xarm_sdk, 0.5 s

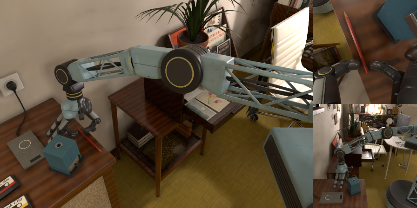R 436 828 765, -23 0 -97, -40 91 10, 24, tips 0 -25 156, 30 125 157, 0 22 160, -30 125 157. Camera -229 511 1571, 72 0 -69, 1 -100 0
arm.set_servo_cartesian([436.2, 827.6, 765.1, 174.2, -11.9, -155.2])
arm.set_gripper_position(133)
arm.move_thumb(0.0, -24.6, 156.4)
arm.move_index(30.3, 124.9, 156.8)
arm.move_middle(0.0, 22.5, 160.0)
arm.move_ring(-30.3, 124.9, 156.9)

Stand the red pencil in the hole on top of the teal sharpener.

arm.set_servo_cartesian([438.3, 824.8, 763.9, 173.9, -11.7, -154.2])
arm.set_gripper_position(81)
arm.move_thumb(0.0, -20.6, 157.5)
arm.move_index(30.3, 124.8, 157.6)
arm.move_middle(0.0, 17.5, 160.0)
arm.move_ring(-30.3, 124.8, 157.6)
